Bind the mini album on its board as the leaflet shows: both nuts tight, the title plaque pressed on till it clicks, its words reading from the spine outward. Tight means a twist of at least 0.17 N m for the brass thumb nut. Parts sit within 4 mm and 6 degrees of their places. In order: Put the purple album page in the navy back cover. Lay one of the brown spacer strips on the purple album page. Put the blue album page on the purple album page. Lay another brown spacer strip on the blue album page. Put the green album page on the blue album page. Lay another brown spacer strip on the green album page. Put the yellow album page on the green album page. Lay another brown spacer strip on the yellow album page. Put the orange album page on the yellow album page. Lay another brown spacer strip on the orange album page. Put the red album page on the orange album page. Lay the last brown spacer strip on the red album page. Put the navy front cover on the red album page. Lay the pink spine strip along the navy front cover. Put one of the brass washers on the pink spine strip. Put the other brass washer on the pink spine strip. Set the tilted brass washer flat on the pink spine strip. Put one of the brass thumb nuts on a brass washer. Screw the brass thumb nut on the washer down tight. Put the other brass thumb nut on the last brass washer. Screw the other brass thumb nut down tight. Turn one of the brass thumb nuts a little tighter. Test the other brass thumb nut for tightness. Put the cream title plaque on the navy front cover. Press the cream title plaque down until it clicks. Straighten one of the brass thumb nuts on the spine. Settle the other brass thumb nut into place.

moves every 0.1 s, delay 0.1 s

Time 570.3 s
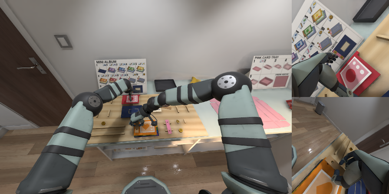C545 R487634323501600492400501497010t515523591i515553592m506538552r491536547e561542303 L472634390500600502507502400081t512523596i518399597m504398598r489398594e452561302

R496500499
R497499499500499500500
R498499499
R499500499500499500500
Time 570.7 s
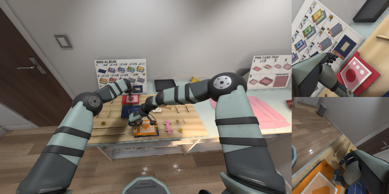C545 R485634323501600492400500493010t515523591i515553592m506538552r491536547e559543304 L472634390500600502507502400081t512523596i518399597m504398598r489398594e452561302

R499500499
hold
R500499499
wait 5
R501500500
hold
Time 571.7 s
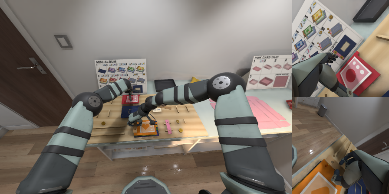C545 R485634323501600492400500493010t515523591i515553592m506538552r491536547e559543304 L472634390500600502507502400081t512523596i518399597m504398598r489398594e452561302

hold
hold
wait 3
R500500498499499499500 L499505499
R499501498498499498500 L499512499
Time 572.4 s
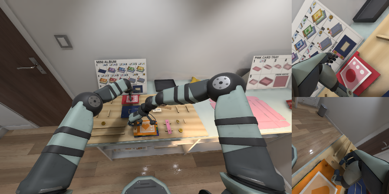C545 R485634323501600492400500492010t515523591i515553592m506538552r491536547e559543304 L472634391500600502507502400081t512523596i518399597m504398598r489398594e452561302

R499501499497499499500 L499520499
R500501500497499499500 L498523499501499501500
R500502499 L499521498
R500503499 L500515498
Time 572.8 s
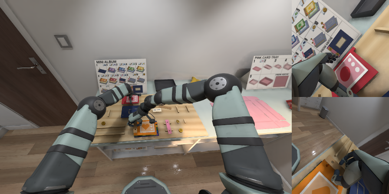C545 R485635323503599488400502491010t515523591i515553592m506538552r491536547e557544304 L472644391499600502508502400081t512523596i518399597m504398598r489398594e453567303

R500505498 L500507498
R500507498t499505498i501494497
R500509499
R500510499
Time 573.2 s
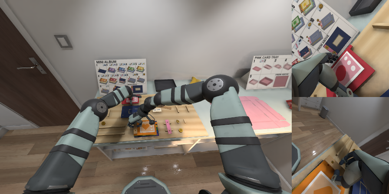C545 R485637323503599488400502491010t514523591i515553592m506538552r491536547e557546305 L472647391499600502508502400081t512523596i518399597m504398598r489398594e454570303

R500510499
R500508499 L499499498
hold
R500501499
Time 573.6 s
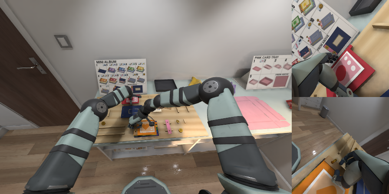C545 R485641323503599487400502491010t514523591i515553591m506538552r491536547e556548306 L471647391499600502508502400081t512523596i518399597m504398598r489398594e454570303

hold
hold
R500499499t500504498i501496498 Lt500498501i499502501m500503501r500501501
R500498499t500501500i500499500 Lt500495503i499506504m500506504r500504503
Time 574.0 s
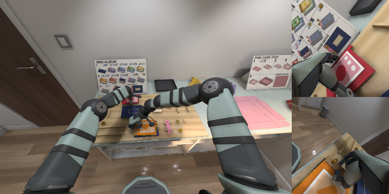C545 R485642323503599488400502491009t514523591i515553591m506538552r491536547e556549306 L471647391499600502508502400081t512523596i518399597m504398598r489398594e453570303

Rt500499500i500501500
R500497499 Li500505503m500505503r500505503
R500495499t500498500i500502500 Lt500497501i500506503m500506503r500505503
R500492499t500497500i499504500m500499503r500499502 Lt500498501i500506503m500506503r500505503
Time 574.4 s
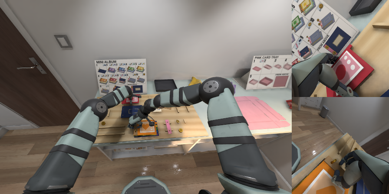C545 R485641323503599488400502491010t514522591i515553591m506538552r491536547e556548306 L471647391499600502508502400081t512519599i517405601m504404602r489403598e453570303

R500486499t500494499i499507500m500499505r500499504 Lt500503498i500501500m500505503r500504503
R500482499t500496499r500499504 Lm500505501r500504503
R500485499m500500505r500499505 Lm500506501r500505502
R500489499i500502500m500500505r501499504 Li500499500m500501500r500506501
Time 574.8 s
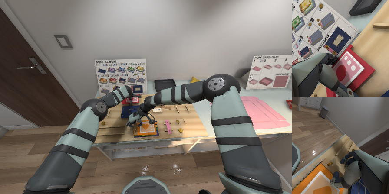C545 R485635323503599488400502491018t514517590i514560591m506537557r491535551e557545305 L471647391499600502508502400081t513521597i517406601m504410605r489408601e453570303

R500494499m500500505r501499504 Lt500495503i500501501
Lt500491504i500504501m500500501r500501500
Lm500502501r500502501
Li500504502m500504501r500504501
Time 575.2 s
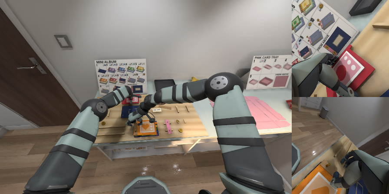C545 R485633323503599488400502491019t514517590i514561591m506536562r492533555e557543304 L471647391499600502508502400081t514518599i517407602m504410605r489409601e453570303

Li500504502r500501501
Lt498496501r501502501
hold
L501500498
hold
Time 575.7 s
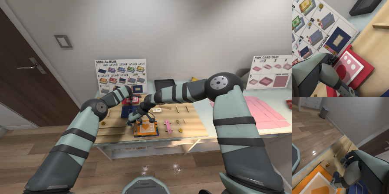C545 R485633323503599488400502491019t514517590i514561591m506537562r492533555e557543304 L472647391499600502508502400081t514517600i517407602m503410605r489409602e454570303

hold
Lr500504501
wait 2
R501500499i500501500
R504500502500504500500t500499500
R510500507501509500500
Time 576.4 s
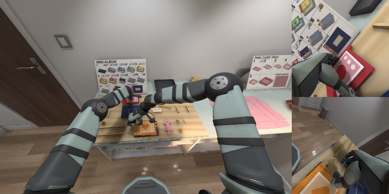C545 R485633323503599488400502491019t514517590i514561591m506537562r492533555e557543304 L472647391499600503508503400081t513517599i517407602m503410605r489409602e454570303

R518500514501516499500
R526501520501524498500e525500497 L500499498
R533502525502530498500 L500495498
R537502528502533498500 L500489498t498497501i500505502
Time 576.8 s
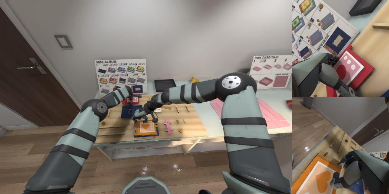C545 R494634331501599488402504521020t513516590i514562591m506537562r492533555e565543303 L472647391499600502508502400081t513517599i517407602m503410605r489409602e454570303

R538501529502535498500 L499479498500500500500
R536501528502535498500 L499472496
R536502529503535498500 L503470489
R537502529503535497500 L508474478
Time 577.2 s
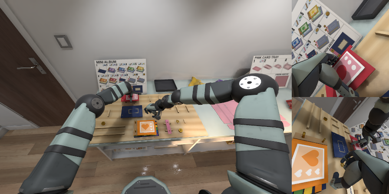C545 R510635344498600491427505568020t514516590i514562591m506537562r492533555e574541300 L472637390499600502508502400081t513518599i517407602m503411606r489409602e452564302

R537502529502535497500 L514484466
R536502529502534498500 L518495457
R536502529502534498500e495507505 L520500453
R534501527502533498500e491508507 L522501453500500499500
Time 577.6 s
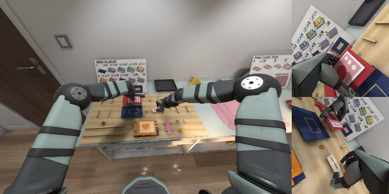C545 R527636358498600496472504596020t514516590i514562591m506537562r492533555e576541300 L479632375499600503508503400081t513518599i517407602m503411606r489409602e447549299

R529501523502529498500e488508507 L522501452e497489496
R523501518502523498500 L521501452e503491496
R516500512501516498500 L521500452
R510500507501510499500 L522500453
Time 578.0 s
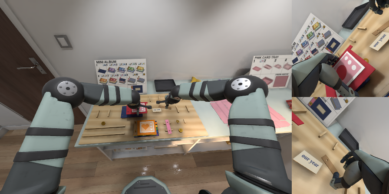C545 R539636368499600499512501599020t514516590i514562591m506537562r492533555e572544302 L489632354500600503508503400081t513518599i517407602m503411606r489409602e446543297

R507500505501506499500 L521501454
R504500503500504499500 L520501457
R502500501500503500500 L516500464
L511500473500500499500
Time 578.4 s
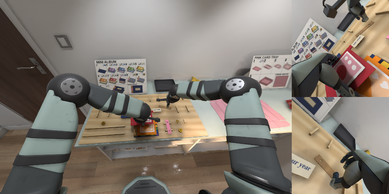C545 R542637371500600499521501598020t514516590i514562591m506537562r492533555e570545303 L498633334501600503507503400081t513518599i517408602m503411606r489409602e453538295

R500499500 L507500482
R500499500500501499500 L505500487
L503500491
L501499494
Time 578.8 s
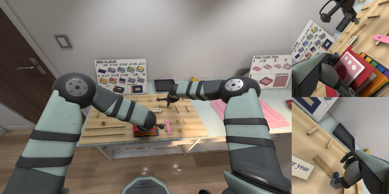C545 R543637371500600499523501597020t514516590i514562591m506537562r492533555e569546303 L501633327502600503507503400081t513518599i517408602m503411606r489409602e458537293

L501499496
hold
L500500498
hold
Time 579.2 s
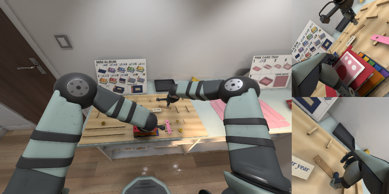C545 R543637371500600499523501597020t514516590i514562591m506537562r492533555e569546303 L502633326501600502507502400081t513518599i517408602m503411606r489409602e459537293

L499499498
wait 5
R499499499
hold
L499499500
hold
hold
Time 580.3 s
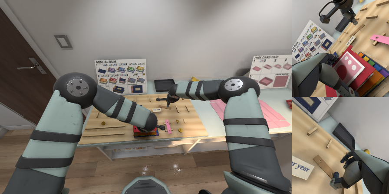C545 R542637371500600499523501597020t514516590i514562591m506537562r492533555e569546303 L502633326501600502507502400081t513518599i517408602m503411606r489409602e459537293

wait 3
R497502499 L499501498500501500500
R494506500501500500500 L499503497500502499500
R490512501 L499504497500502498500
R487516501 L499504498e494507505
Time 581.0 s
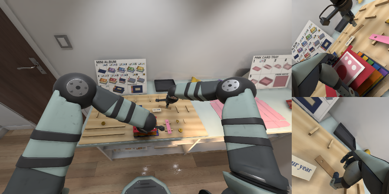C545 R541639371500600500523500597020t514516590i514562591m506537562r492533555e568547304 L502634326502600502506502400081t513518599i517408602m503411606r489409602e459537293

R490519500 L499504499499501499500e496506504
R494518500 L500503499e498503502
R498513500 L500504499e500504502
R499509499 L500506498e502507503
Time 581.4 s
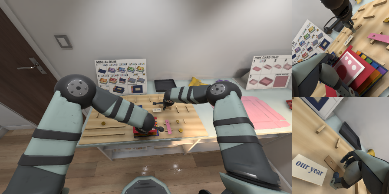C545 R538646372500600500523500597020t514516590i514562591m506537562r492533555e564553307 L502635325504600501504501400081t513518599i517408602m503411606r489409602e458539294

L499508498e502508504
R500501498 L499509499e502509504
L500508499
L500506499
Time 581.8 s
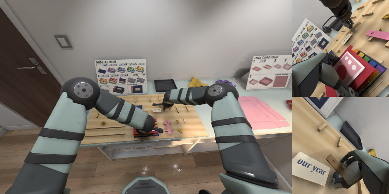C545 R537649372500600500523500597020t514516590i514562591m506537562r492533555e564554307 L502640325504600501504501400081t513518599i517408602m503411606r489409602e458542296

L499504499
R499499499 Lt499497501
Ri499500501
hold
Lr500505502
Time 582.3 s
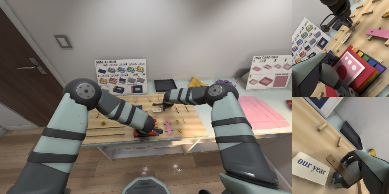C545 R537649372500600500523500597020t514516590i514562591m506537562r492533555e564554307 L502641325504600501504501400081t513518599i517408602m503411605r489410602e459543296

R500500499
hold
R500501499
hold
Ri499501500
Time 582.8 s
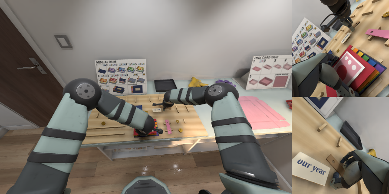C545 R537649372500600500523500597020t514516590i514562591m506537562r492533555e564554307 L502641325504600501504501400081t513518599i517408602m504411605r489410602e459543296

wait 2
Rt500503501i500497501
Rt501505501i501496501
Rt501505500
Ri501495500 Li499503501r501503501
R499500498500500501500i500495500
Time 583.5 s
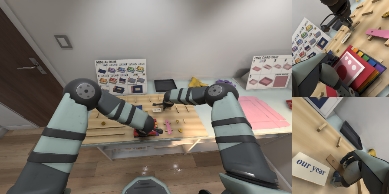C545 R537649372500600500523500597015t514520591i514559591m506537562r492533555e564554307 L502641325504600501504501400081t513518599i517408602m504411605r489410602e459543296

Rt500502500i500495500
Rt500502500i500496500
Rt500503500i500496501
Rt500500499i500499500
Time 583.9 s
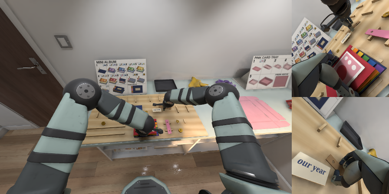C545 R537649372499600500523500597010t514523591i515553592m506537562r492533555e564554307 L502641325504600501504501400081t513518599i517408602m504411605r489410602e459543296

R500501499t500502499i501497499m500500498r500501499
Ri501497498m500500497r500500497
Rt500504499i500496499
Rm500500497r500500498
Rm500500497r500500498
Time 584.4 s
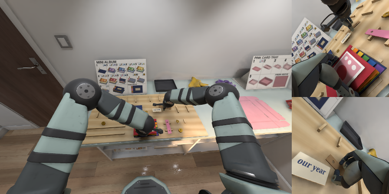C545 R537649372499600500523500597009t514523590i515553591m506537560r492534553e564555308 L502641326504600501504501400081t513518599i517408602m504411605r489410602e459543296

Ri501495498r500500498
Lt499498500i500502500m500502500r500502500
Rm500500498r500501498 L500499499t501500500i500500501m500501500r500500501
Lt500501500i500499500m500499500r500499500
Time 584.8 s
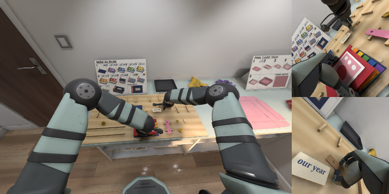C545 R537649372499600500523500597009t514523590i515553592m506537557r492534551e564555308 L502641326504600501504501400081t513519599i517408602m504410605r489410602e459543296

L500498499t500501500i500499500m500499500r500499500
L499496499t499501499i500499499m500499499r500499499
L499493499t497501499m500498499r500499499
L499487499t499504497i500495496m500495497r500495497
